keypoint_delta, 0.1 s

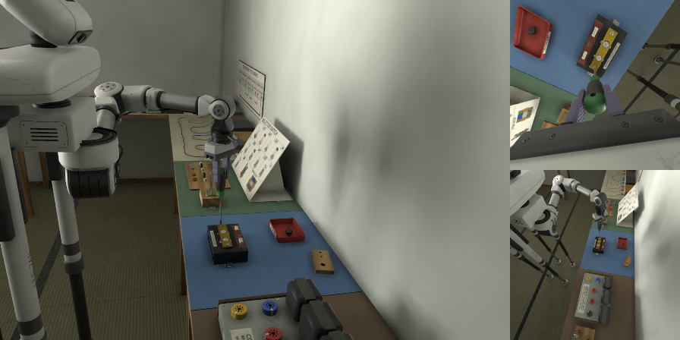R -77 478 1133, 2 100 -1, -58 0 -81, 31. Base. Camera 709, 2 37 93, 100 -7 0

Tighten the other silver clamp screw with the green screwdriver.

R501500498474501500522499500 B500500500
